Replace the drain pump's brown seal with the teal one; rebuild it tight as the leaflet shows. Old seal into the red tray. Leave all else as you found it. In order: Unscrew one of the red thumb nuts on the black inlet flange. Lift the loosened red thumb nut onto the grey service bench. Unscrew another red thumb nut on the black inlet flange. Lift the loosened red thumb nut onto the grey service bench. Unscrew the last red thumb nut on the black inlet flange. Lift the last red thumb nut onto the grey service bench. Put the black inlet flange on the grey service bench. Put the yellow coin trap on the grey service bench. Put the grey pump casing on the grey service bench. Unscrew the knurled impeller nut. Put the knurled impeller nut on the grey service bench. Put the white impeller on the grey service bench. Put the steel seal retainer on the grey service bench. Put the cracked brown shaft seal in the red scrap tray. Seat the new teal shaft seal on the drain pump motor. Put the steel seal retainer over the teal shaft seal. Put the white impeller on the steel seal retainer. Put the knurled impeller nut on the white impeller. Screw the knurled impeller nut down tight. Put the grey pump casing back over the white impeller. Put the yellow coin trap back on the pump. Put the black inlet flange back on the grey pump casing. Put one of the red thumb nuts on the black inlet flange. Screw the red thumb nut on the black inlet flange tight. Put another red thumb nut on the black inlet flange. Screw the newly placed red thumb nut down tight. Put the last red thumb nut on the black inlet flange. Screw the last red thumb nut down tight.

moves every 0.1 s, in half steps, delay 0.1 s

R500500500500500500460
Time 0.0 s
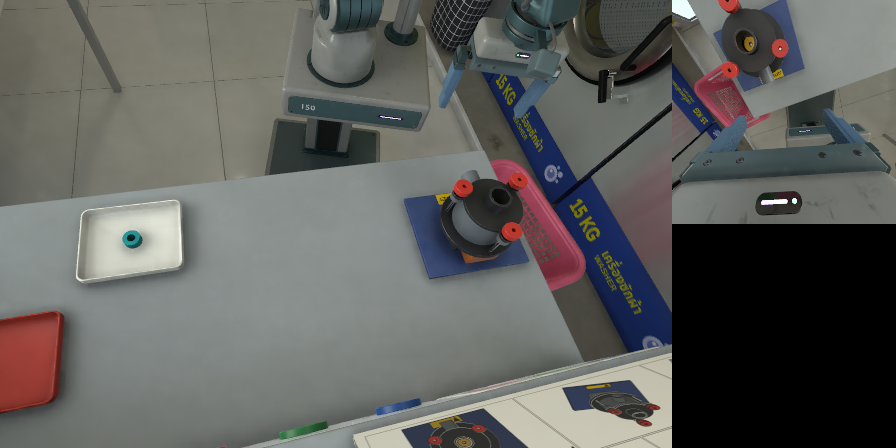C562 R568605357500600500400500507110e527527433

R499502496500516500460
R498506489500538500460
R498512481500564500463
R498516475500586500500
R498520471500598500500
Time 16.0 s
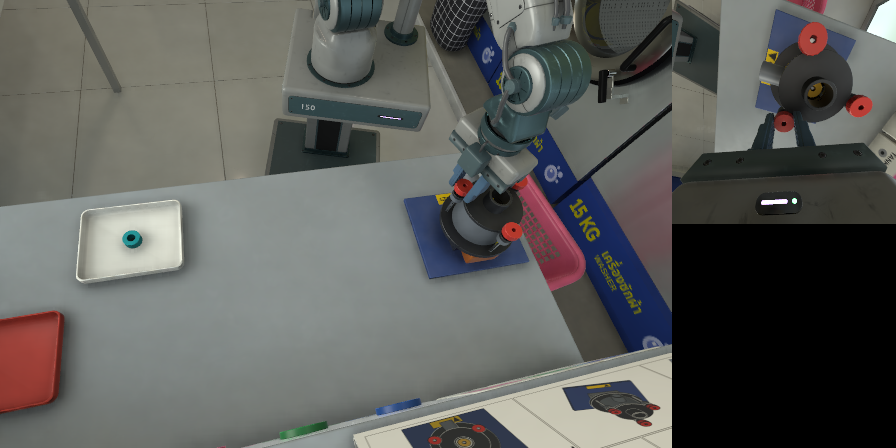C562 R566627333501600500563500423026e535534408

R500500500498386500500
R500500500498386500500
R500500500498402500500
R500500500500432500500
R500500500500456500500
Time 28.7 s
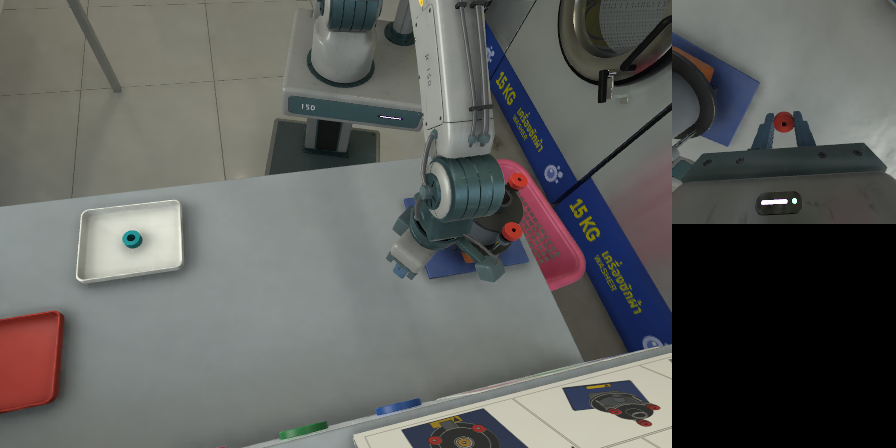C562 R544646306500600500420500440027e530548383

R497546497498578500500
R498538500500558500500
R500532500500530500500
R500528498
R500516500
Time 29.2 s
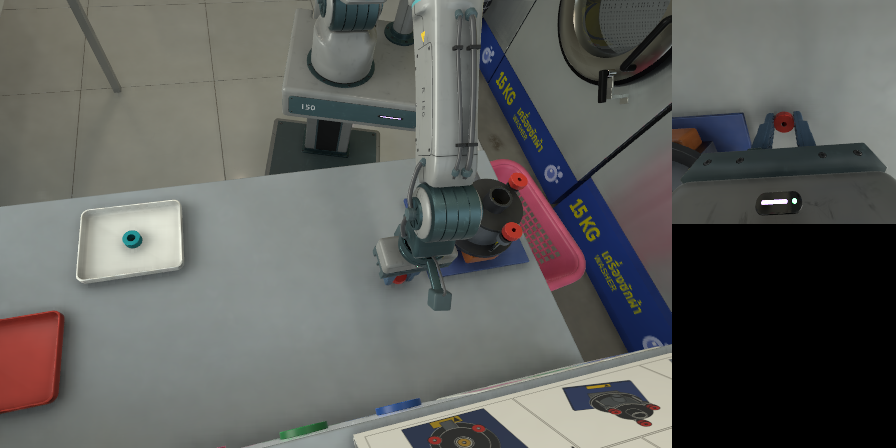C562 R544656305500600499402500480027e534551380

hold
hold
R500502500
hold
hold
R500504500500502500513
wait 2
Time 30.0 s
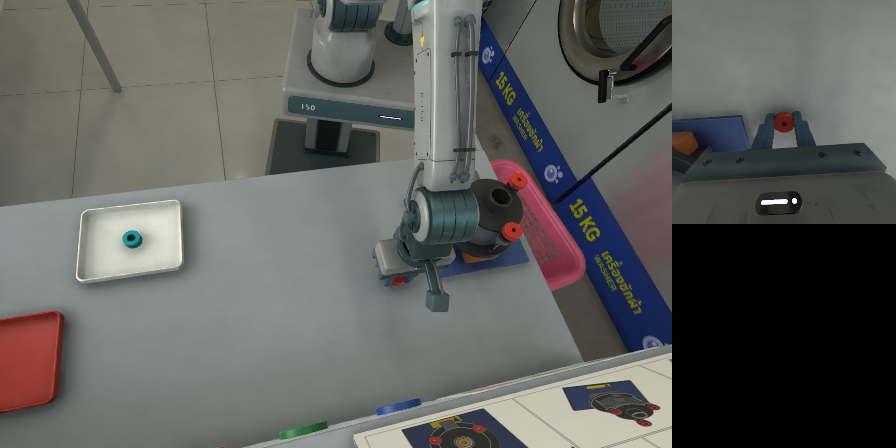C562 R544658305500600499402500480039e534551379

hold
R500498502
hold
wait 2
R500476500
R500450500500506500500
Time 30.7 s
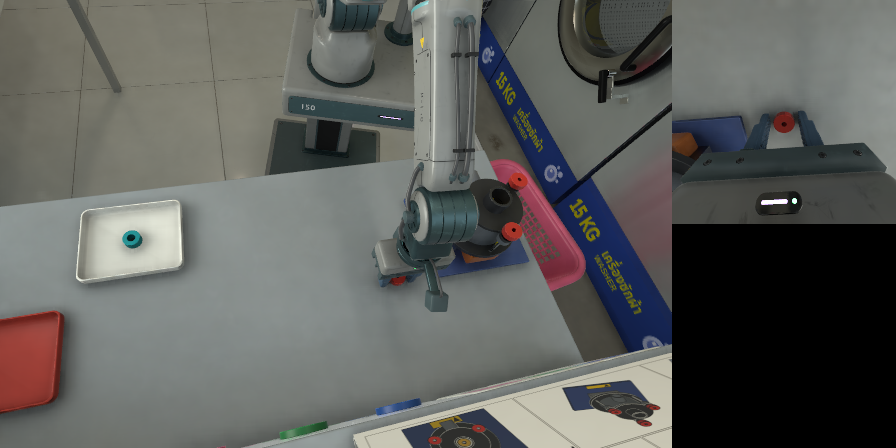C562 R544658305500600499402500480040e534551380

R502428502500536498500
R505420503500572498500
R512416509500592500500
R523416516500598500500
R532420524502600498500
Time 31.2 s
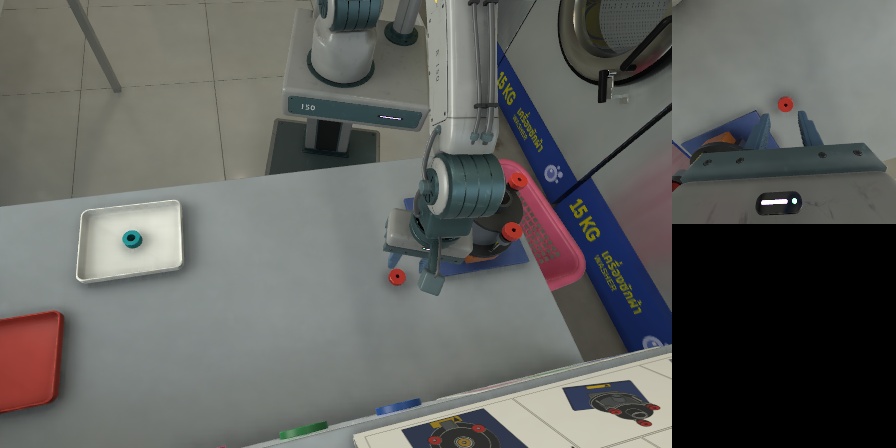C562 R546638306500600499405501532040e538544389

R540428530502600498500
R551440536500600500500
R560450542500600500500
R567462548500600498500
R569472549500600498500
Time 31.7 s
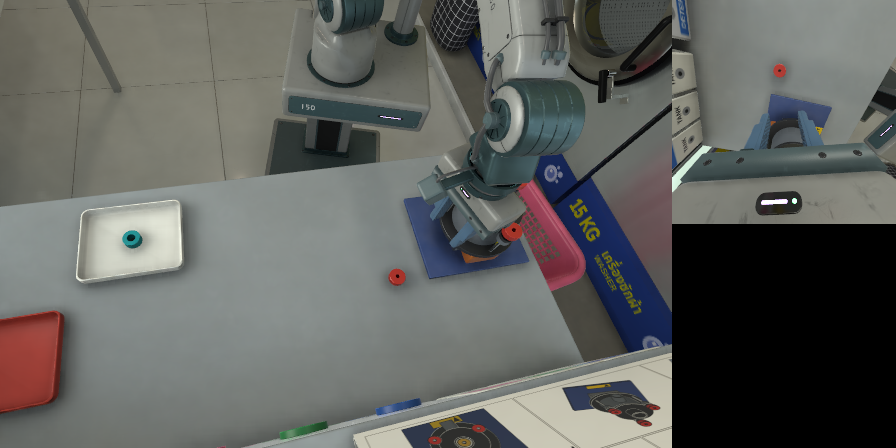C562 R557622314500600499460501591040e543539399

R572484553502600498500
R572492553502600498500
R572498551500600500500
R572504551500598500500
R569508549500592498500
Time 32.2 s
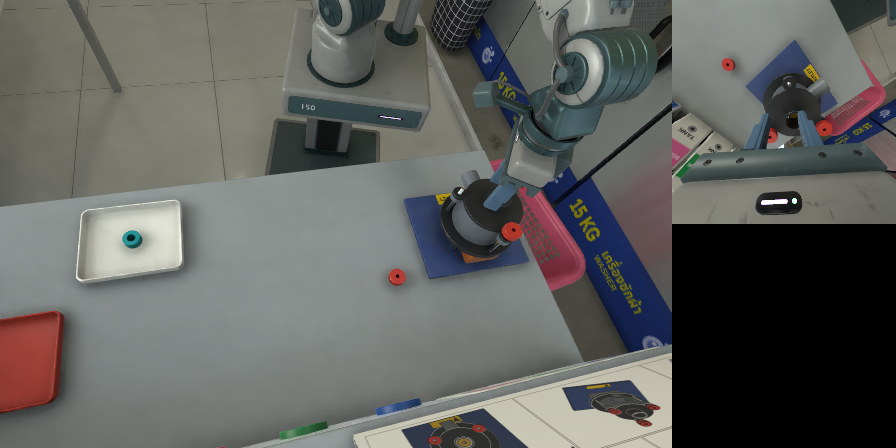C562 R578618329500600499555501583040e552536412

R560512544502582498500e533502528
R544512533502564500500e558512534
R530512521502544500500e579524541
R518504512500522500500e560520532
Re525510516
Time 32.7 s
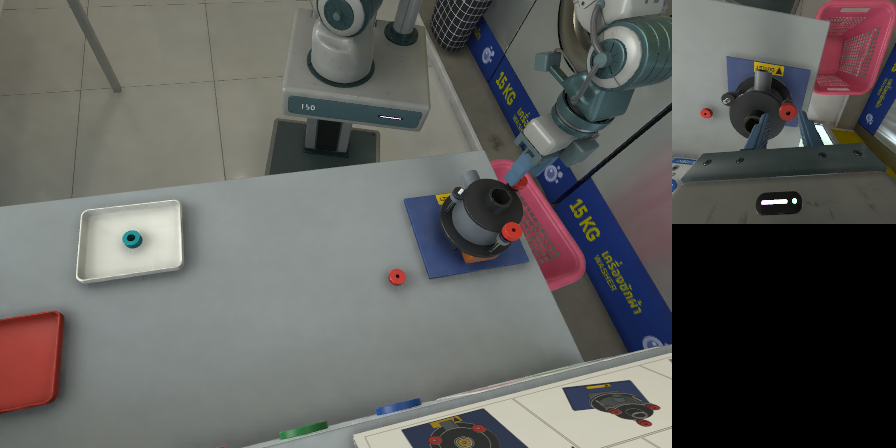C562 R590621338500600500592500540040e563539419

hold
R498500498500500500500
hold
hold
R498516500e512506501
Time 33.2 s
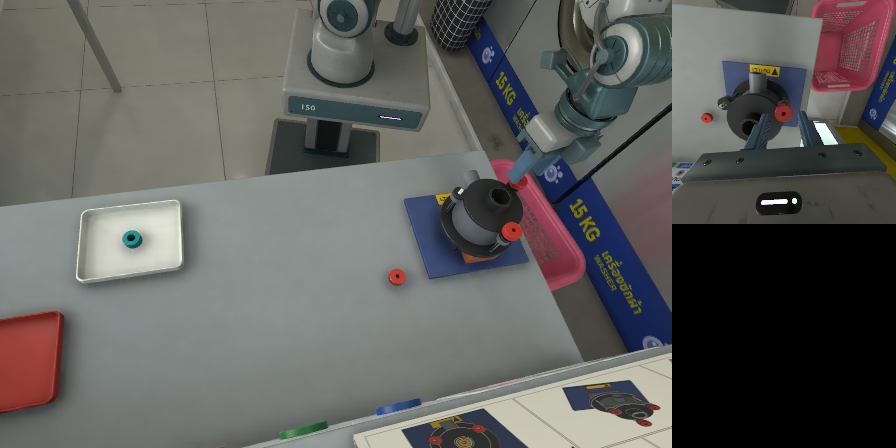C562 R591620338501600499593500537040e566540421

R500530500e526514502
R500534500e528516502
R500526500e520512501
R498514500e512506501
hold
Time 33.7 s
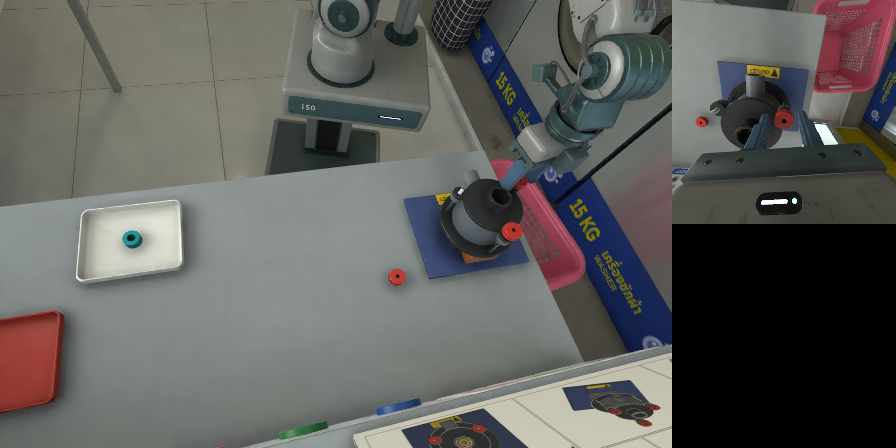C562 R591627338501600499593500537040e571543421

R500500500
R500500500500500500460
hold
hold
hold
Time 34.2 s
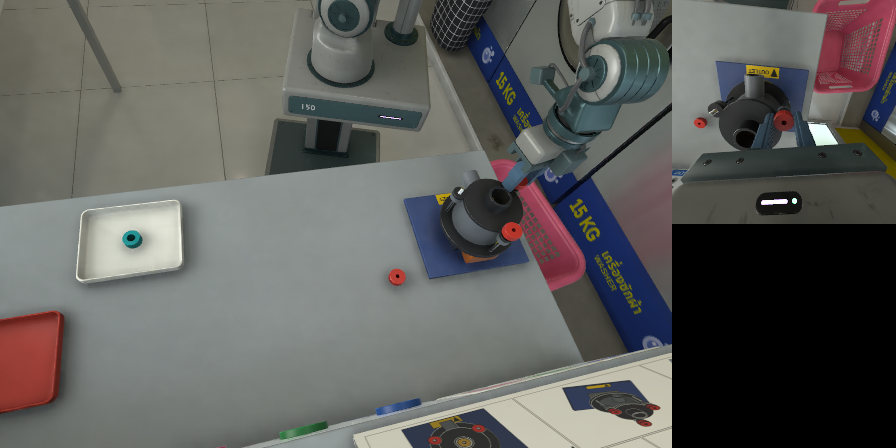C562 R591627338501600499593500537026e572543421

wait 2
R500500500500454500500
R500500500500408500500
R500500500500388500500
R500500500500386500500
R498500500498386500500
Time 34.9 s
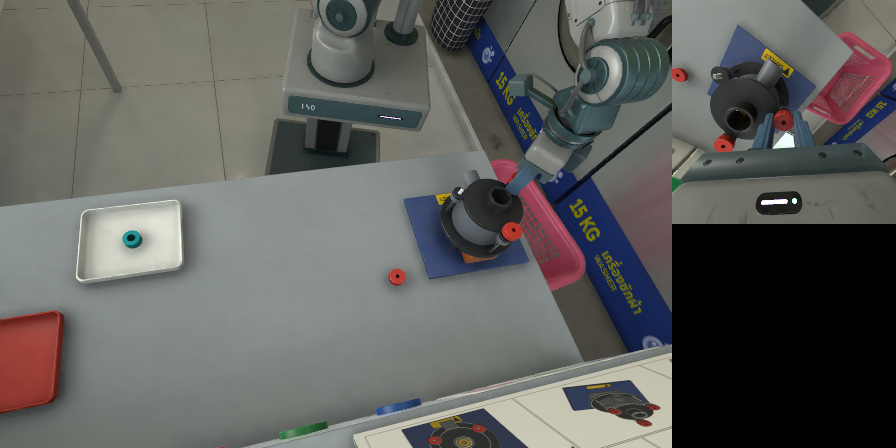C562 R591627338501600500553500585026e567541419

R498500500498386500500
R498500500498386502500
R498500500498386502500
R500500498498386502500
R500500498498386502500e485496493
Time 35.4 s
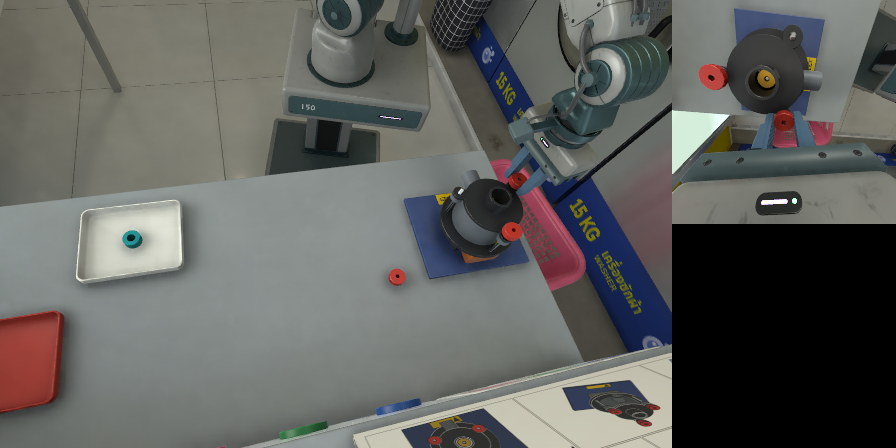C562 R591627338501600500444500583026e558538415

R500500498498386500500
R500500498498384500500
R500500498498386500500
R500500498498386500500
R500500498498386500500
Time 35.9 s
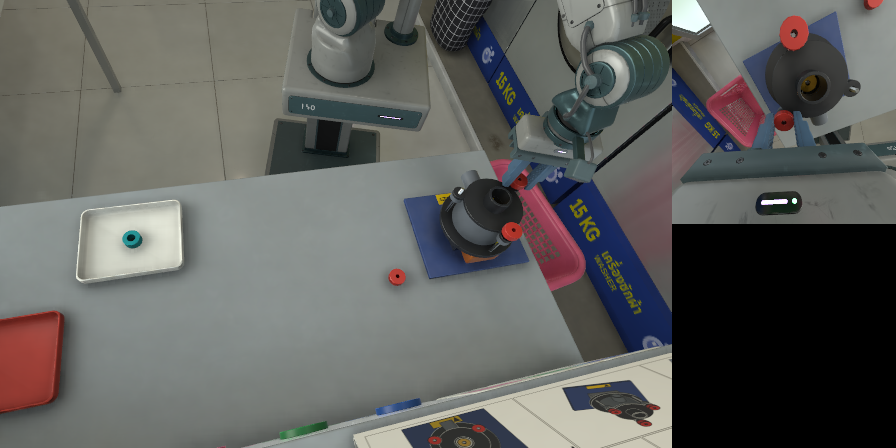C562 R591627338500600500400500493026e554537412

R500500498498386500500
R500500498498386500500
R500500498498386500500e489498495
R500500498498386500500
R500500498498386500500
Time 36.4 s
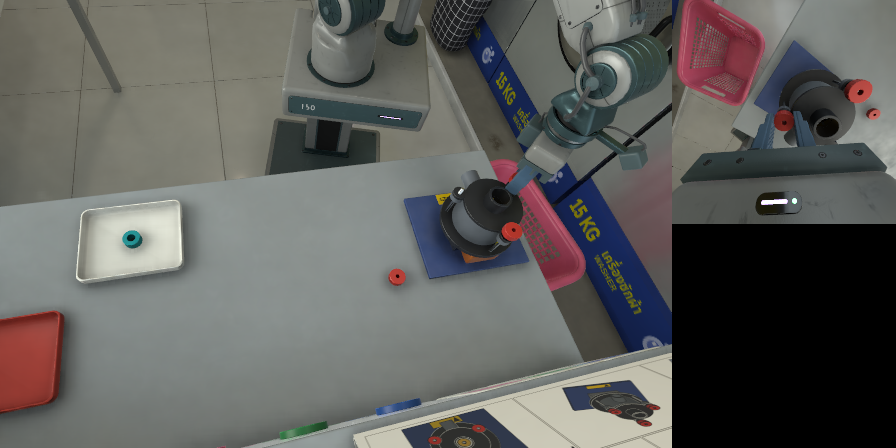C562 R591627338501600500447500415026e550536410

R500500498498386502500
R500500498498386502500
R500500498498386502500
R500500498498386500500
R500500498498386500500
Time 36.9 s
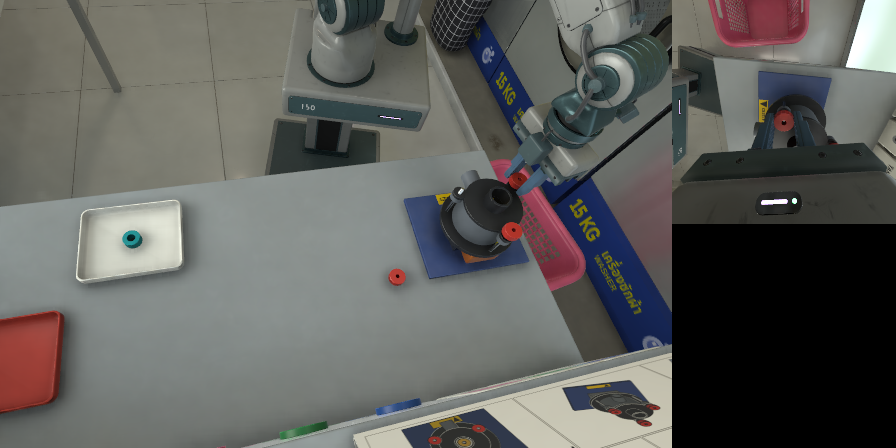C562 R591627338501600500556500417026e545536407

R500500498498386500500
R500500498498386500500e490500498
R500500498498386500500
R500500498498386500500
R500500498498390500500
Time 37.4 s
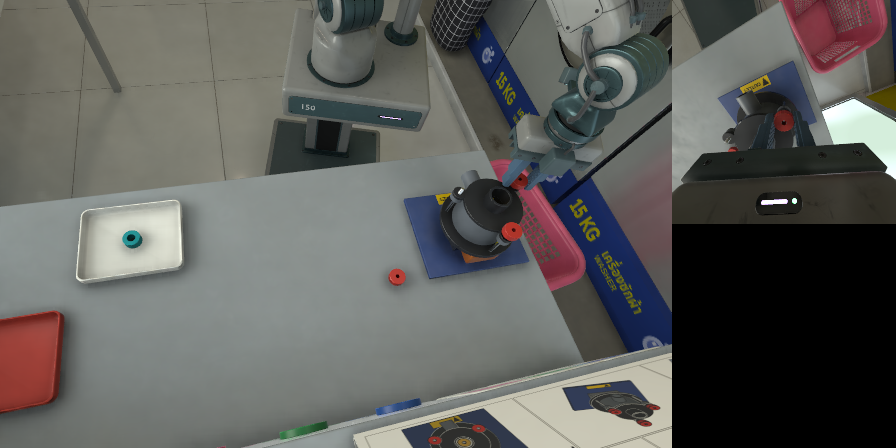C562 R591627338500600500600500506026e542537405

R500500498498418500500
R500500498498448500500
R500500498498462500500e484500490
R500502500498466500500e463506473
R500500498498474500500e458508468
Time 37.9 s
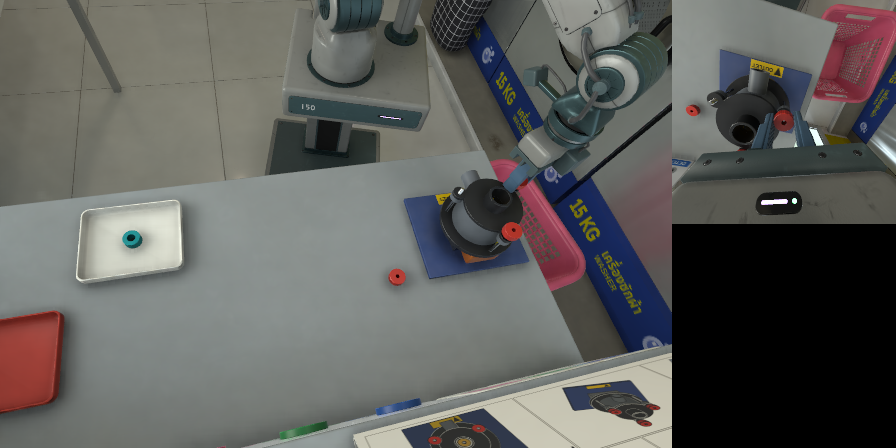C562 R591627338500600500584500554026e539537403

R500500498500482500500e467508474
hold
R500500498500498500500
hold
hold
R500500498498500500510
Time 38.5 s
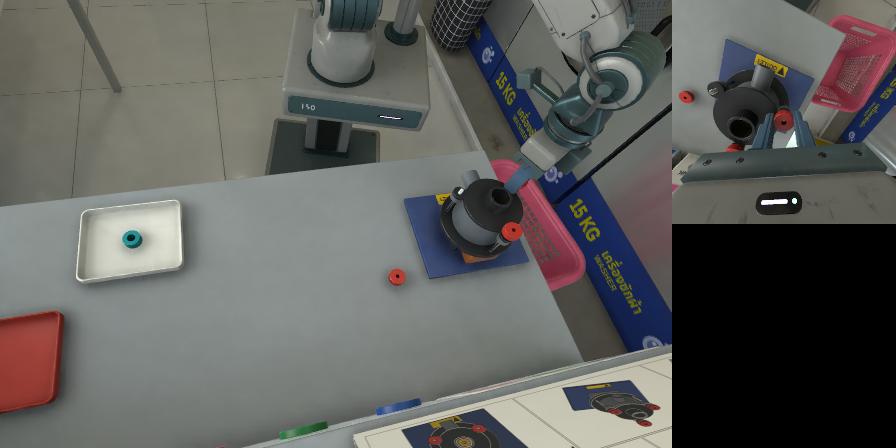C562 R591627338501600500577500563026e533538398

R500500498498500500509
R500500500500502500500
hold
R500500502500526500500
R500500502500570500500
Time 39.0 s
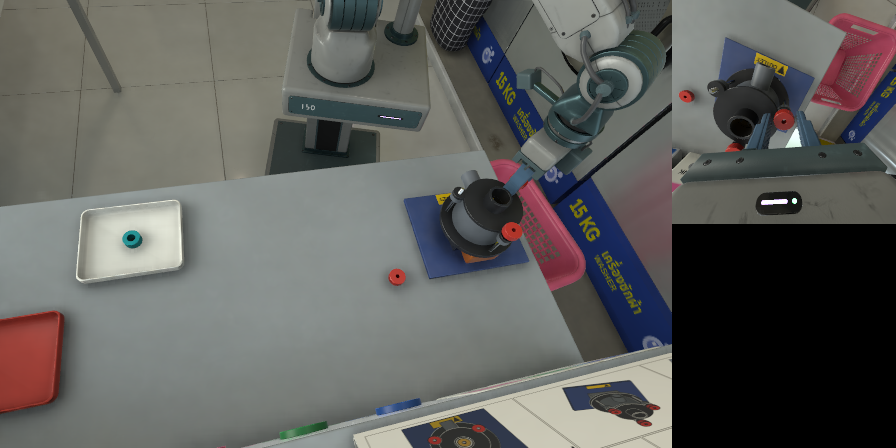C562 R591627338501600499578500563035e533538398

R500500500500602500500
R500500500500612498500
R500500500500614498500
R500500502502614498500
R500500500502614498500
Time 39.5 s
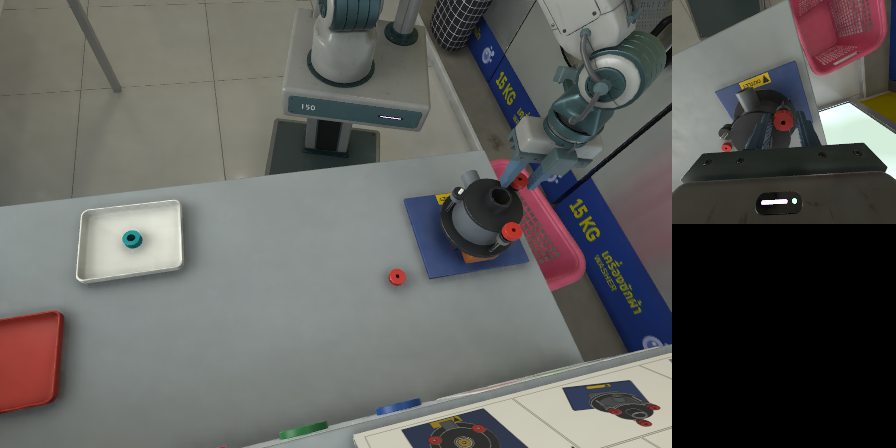C562 R591627338501600499599499484035e536537401

R498500500500614500500
R500500500500614500500
R500500500500614500500
R500500500500614498500
R500498500500614498500
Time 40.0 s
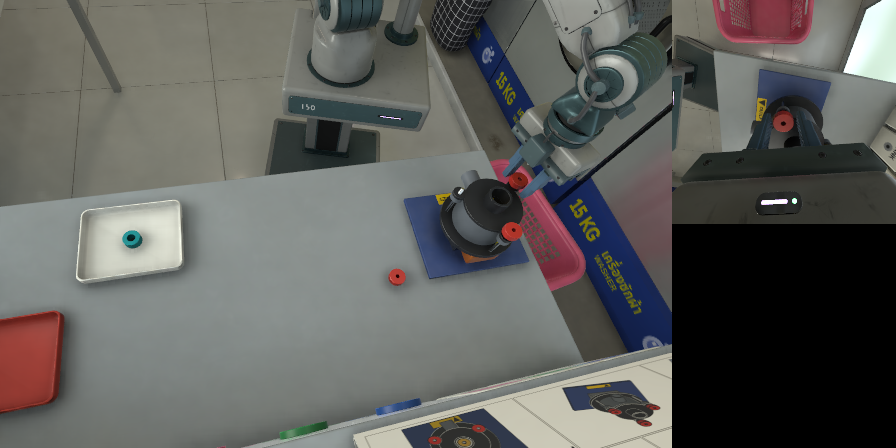C562 R591627338501600499535499406035e540536404

R500500500500614498500
R500500500500614500500
R500500502502614500500
R500500500502614498500
R498500500500614498500
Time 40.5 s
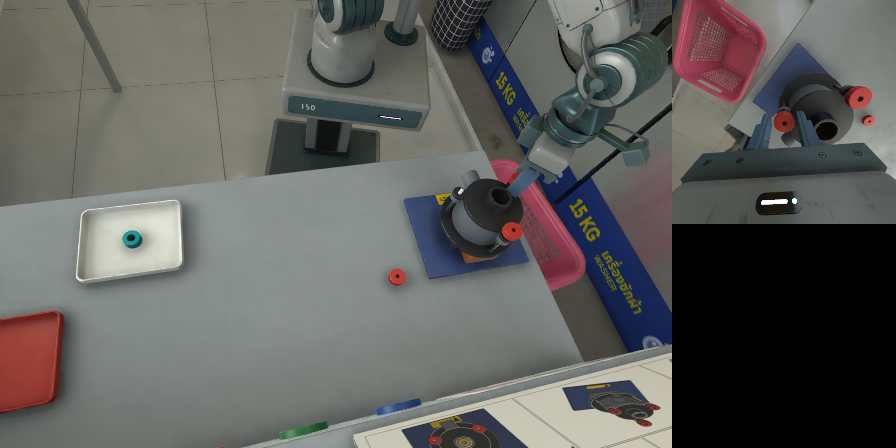C562 R591627338500600499429500430035e545536407

R498500500500614500500
R500500500500614500500
R500500500500614498500
R500500500500614498500
R500500500500614498500
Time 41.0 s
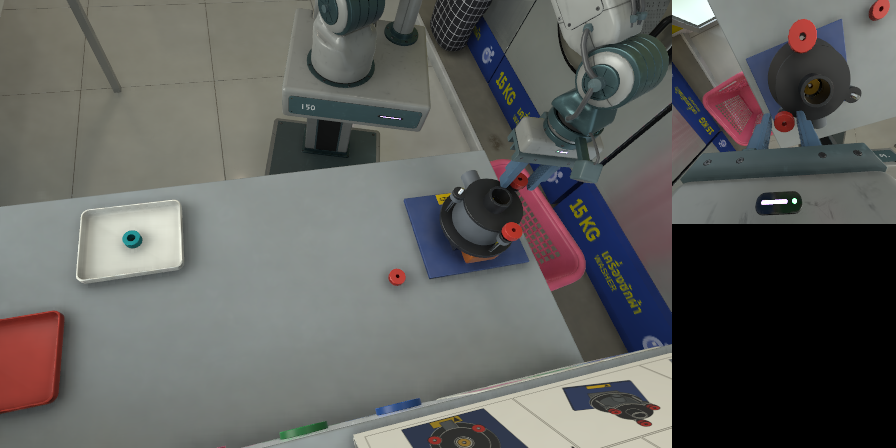C562 R591627338501600499404501526035e548536409

R500500500500614500500
R500500500500614500500
R500500500500614498500
R500500500500614498500e522504513
R498500502500614498500
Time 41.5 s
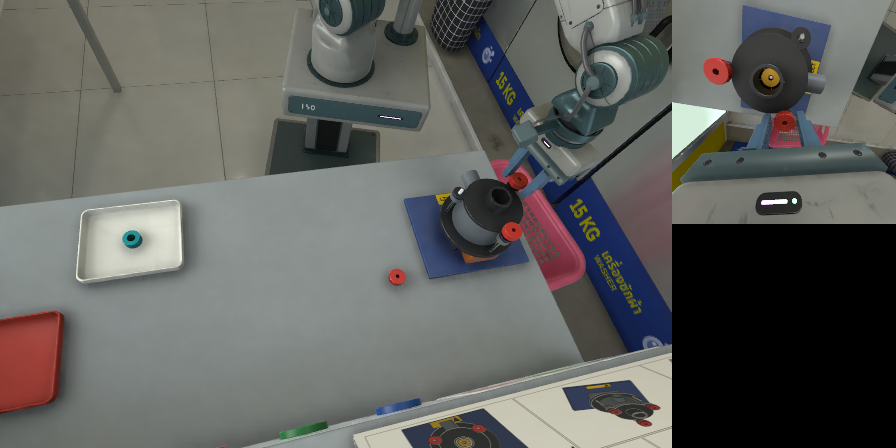C562 R591627338501600499465501594035e551536411

R500500502500614500500
R498500500502614500500
R500500500500612500500
R500500500500598498500
R500500500500570498500
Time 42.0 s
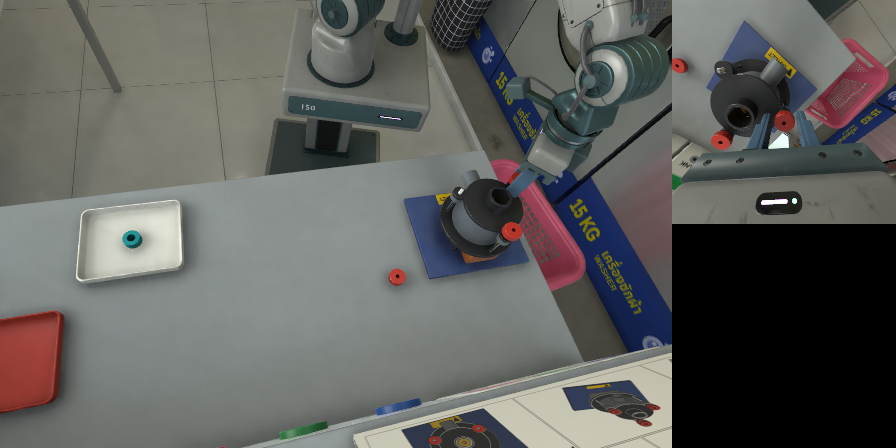C562 R591627338500600499563500578035e557537414

R500500500500548500500
R500500500500538500500e537510517
R498500500500530500500e550516524
R502500500500518500500e543516520
R500500500500508500500
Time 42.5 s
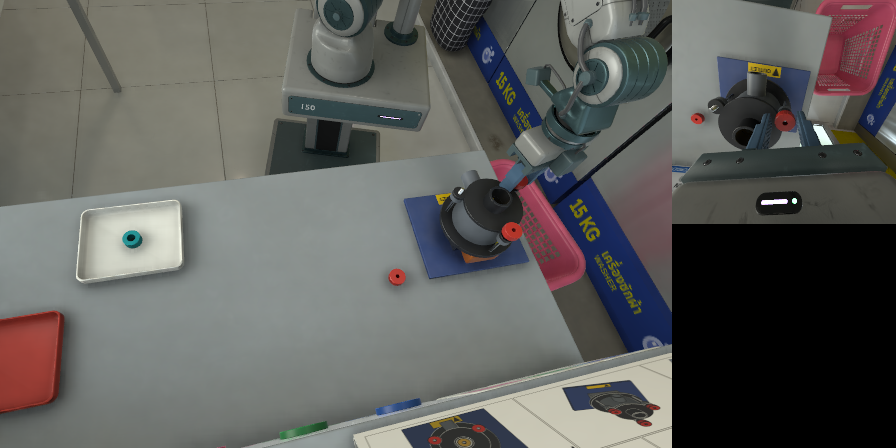C562 R591627338501600499591499541035e564539418

hold
hold
R500500500500500500465
hold
hold
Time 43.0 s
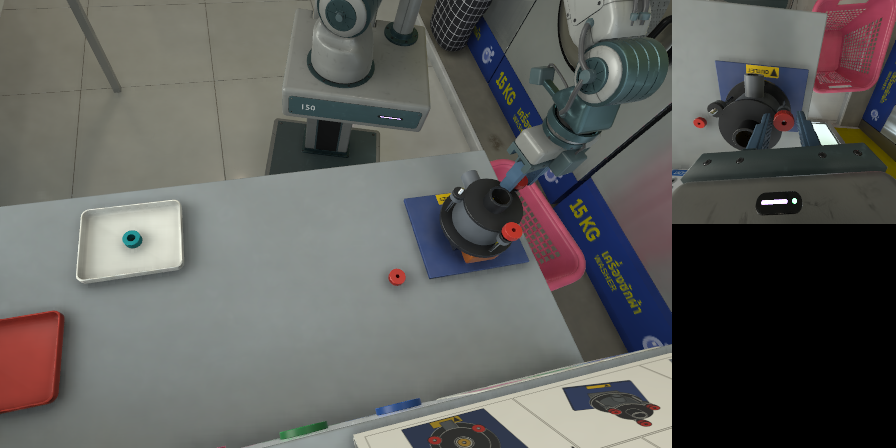C562 R591627338501600499593499537027e566540419

hold
R498500500500492500500
R498500500500454500500
R498500500500412502500
R498500500500390502500
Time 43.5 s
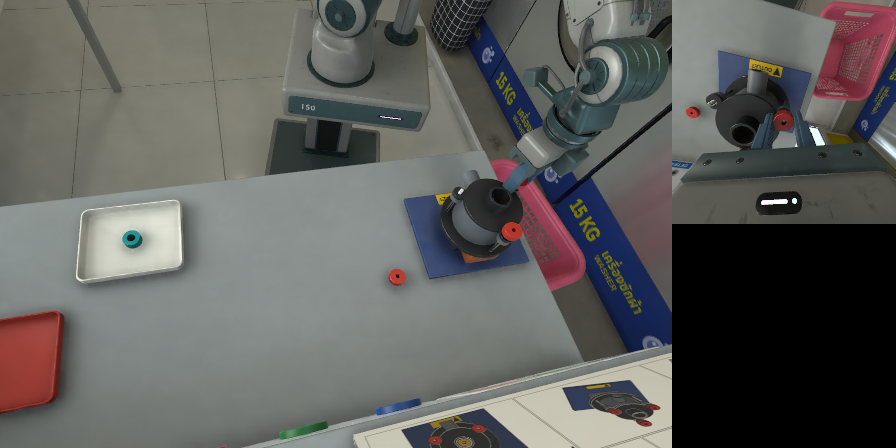C562 R591627338501600499582500557027e565540418

R498500500500386502500
R498500500498386502500
R498500500498386502500
R498500500498386502500
R498500500498386502500
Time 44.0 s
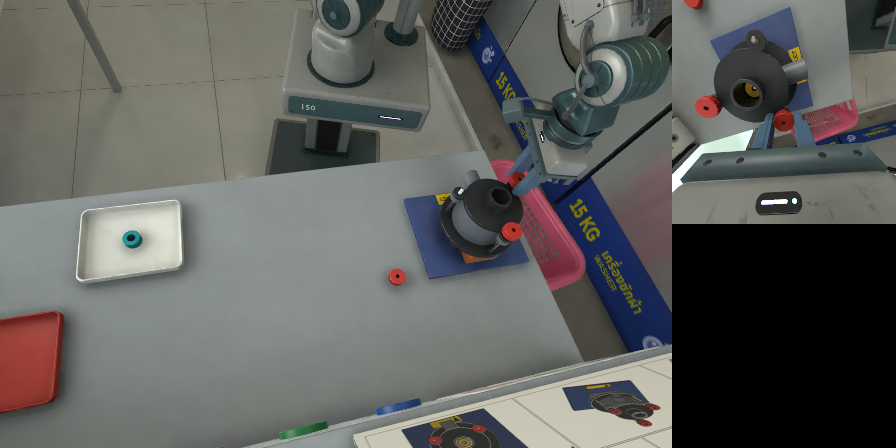C562 R591627338501600500493500600027e558538415

R498500498498386500500
R498500498498386500500
R498500498498386500500e487496495
R498500498498386500500
R500500498498386500500
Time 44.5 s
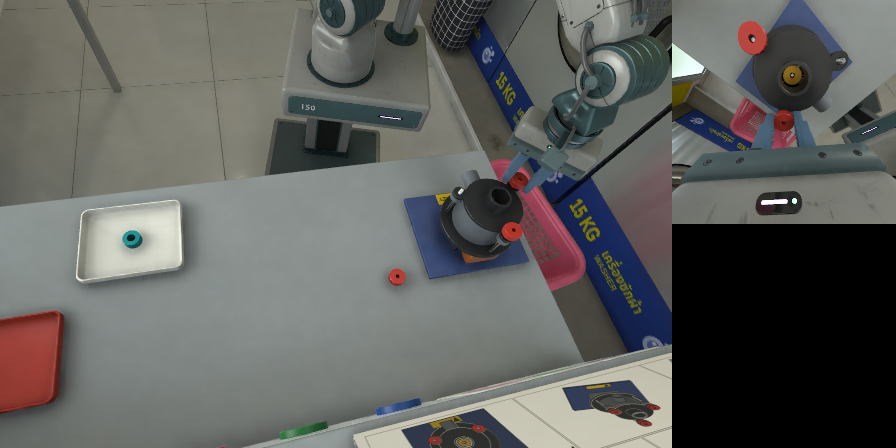C562 R591627339500600500410500544027e554537412

R500500498498386500500
R500500498498386500500
R500500498498386500500
R500500498498386500500
R500500498498386500500
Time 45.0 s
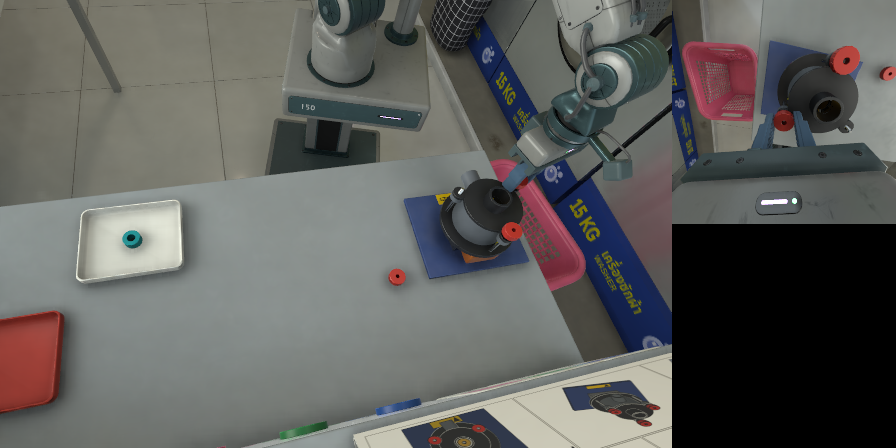C562 R591627339500600500417500444027e549536410

R500500498498386500500
R500500498498386500500
R500500498498386500500
R500500498498386500500e491500496
R500500498498386500500
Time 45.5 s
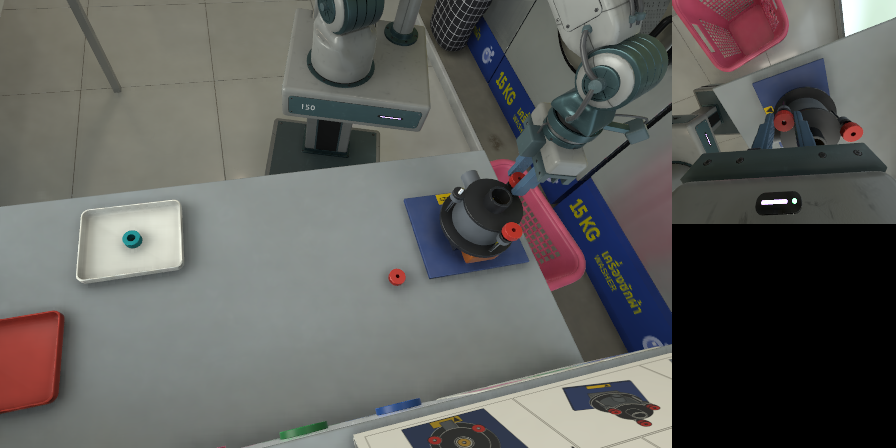C562 R591627338500600500506500400027e545536407

R502500498498386500500
R502500498498386500500
R502500498498384500500
R500500498498384500500
R500500500498386500500
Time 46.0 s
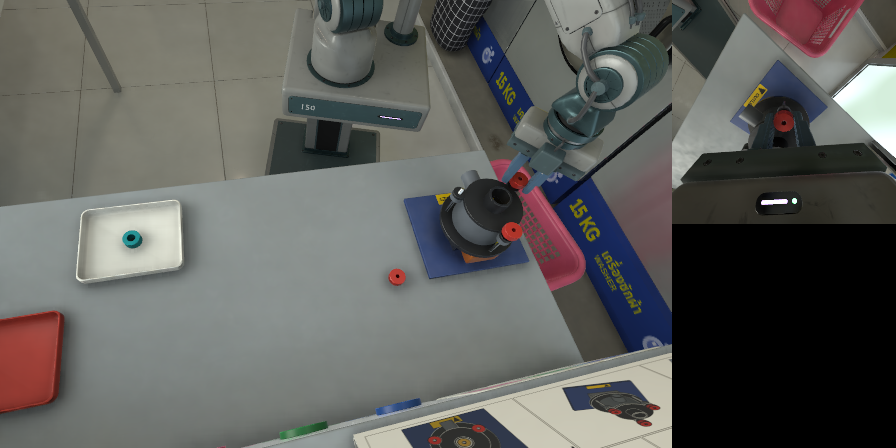C562 R591627338500600500590500456027e542537404

R500500500498386500500
R500500500498390500500
R500500500498410500500
R500500500498430500500
R500500500500450500500e477504483
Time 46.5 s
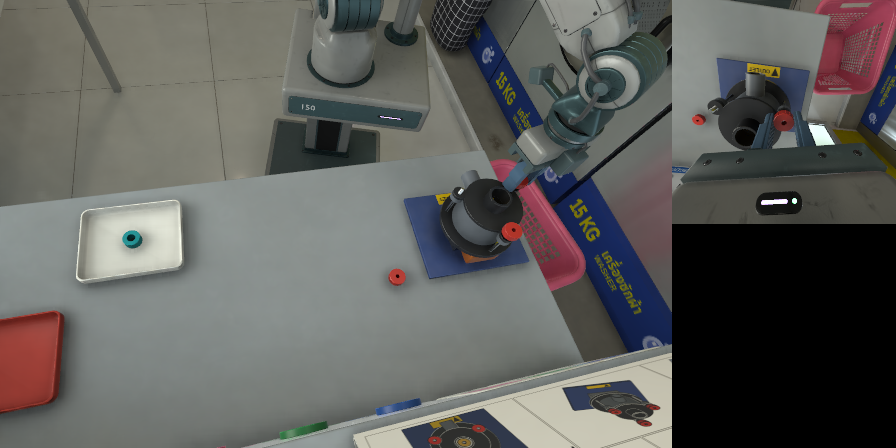C562 R591627338501600500589500546027e538537402

R500500500500468500500e469508474
R500500500500484500500
Re488504491
hold
hold
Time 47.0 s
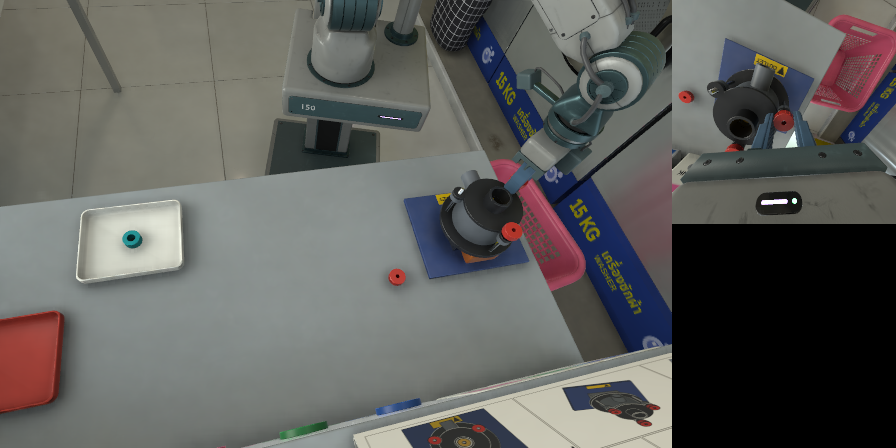C562 R591627338501600500577500563027e533538398

hold
R500500500500500500510
R500500500500500500509
hold
hold
R500500500500526500500
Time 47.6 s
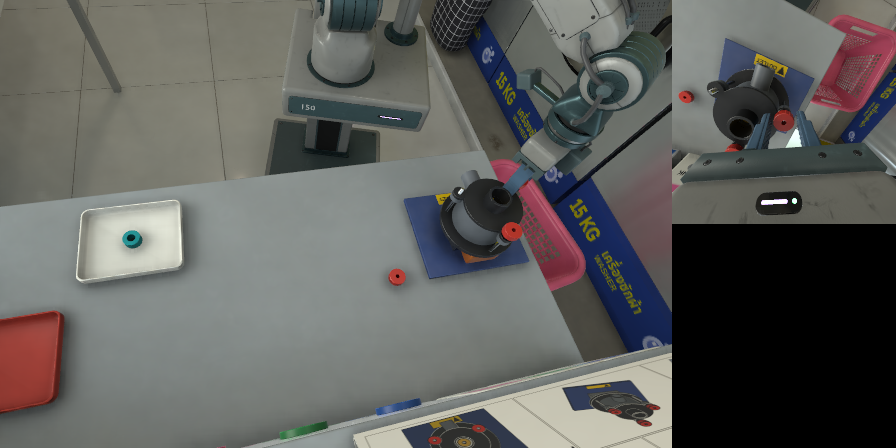C562 R591627338501600500577500563036e532538397

R500500500500570500500
R500498500500602500500
R500498500500612500500
R500500500500614498500
R500500500500614498500
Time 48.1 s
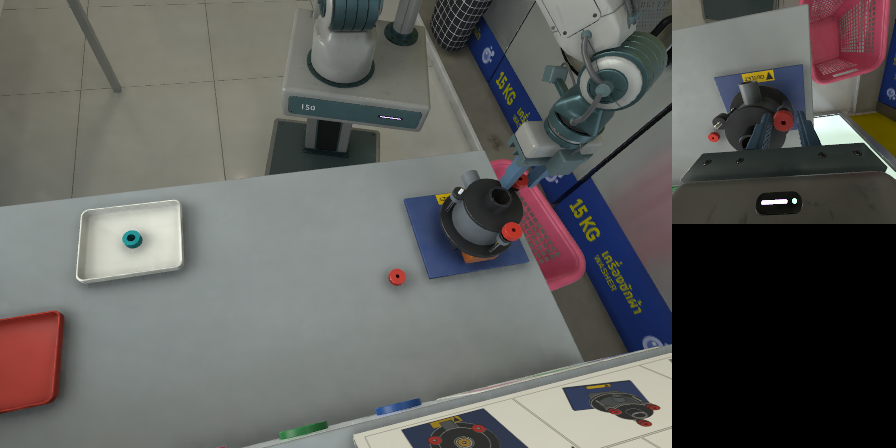C562 R591627338500600500600500494036e536537400

R498500500500614500500
R500500500500614500500
R500500500500614500500
R500500502500614498500
R498500500500614498500
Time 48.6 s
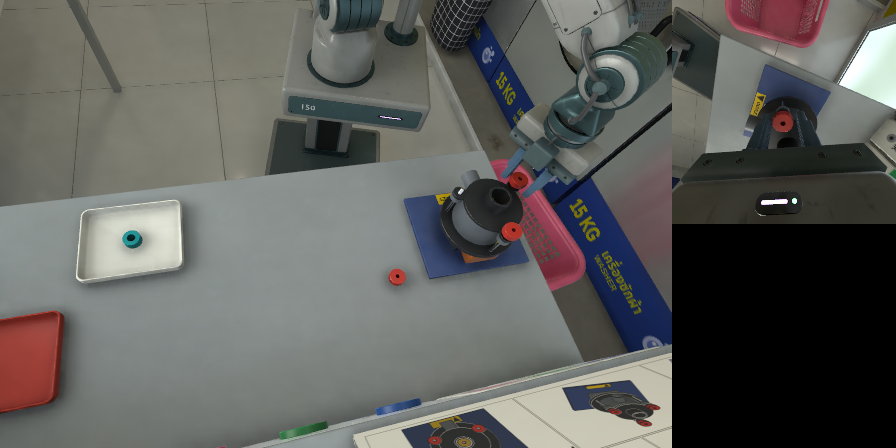C562 R591627338501600499545499411036e540537404

R498500500500614500500
R500500500500614500500
R502500500500614498500
R500498500500614498500
R500500500502614498500
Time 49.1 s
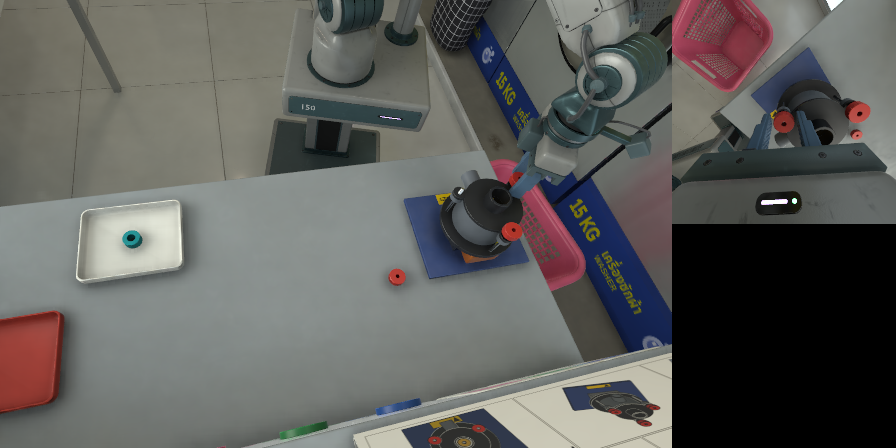C562 R591627338501600499445500416036e544536406

R500500500502614498500
R500500500500614500500
R498500500500614500500
R500500502500614498500
R498500500500614498500e520500513
